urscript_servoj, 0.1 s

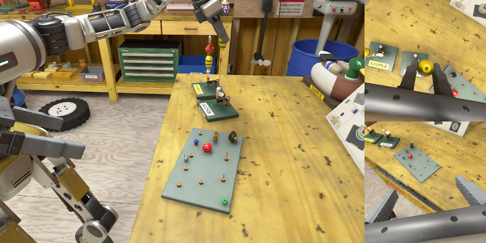R joints 50 44 -18 140 -103 87 9, 378 -102 280, 51 64 -58, 84 -52 16, 110. L joints 87 68 -55 94 -114 102 46, 496 458 288, 43 25 -87, 51 -86 1, 28. Torso joints 380. Base. Camera 654 -317 505, -30 77 -56, 94 35 -1
servoj([0.8694, 0.7608, -0.3213, 2.4367, -1.7986, 1.5259, 0.1628]) # right
rq_move(0) # right
servoj([1.5098, 1.1898, -0.9634, 1.6326, -1.9905, 1.7856, 0.8095]) # left
rq_move(190) # left
set_torso([0.380])
set_base([0.000, 0.000, 0.0000])

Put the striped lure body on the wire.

servoj([1.5053, 1.2169, -0.9630, 1.6165, -2.0096, 1.7870, 0.8108]) # left
rq_move(203) # left
